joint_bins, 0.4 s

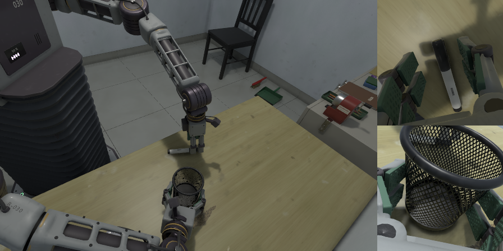R joints 66 38 -90 42 -20 74 -110, 697 -240 45, 5 92 -39, 100 -6 0, 90. L joints 88 1 -111 51 -84 70 -110, 698 -29 52, 10 4 -99, 33 -95 -1, 56. Torso joints 296. Camera 693 -564 681, -4 70 -71, 98 16 10

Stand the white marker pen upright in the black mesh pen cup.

128 128 128 127 128 128 128 198 121 119 130 102 130 128 110 113 128
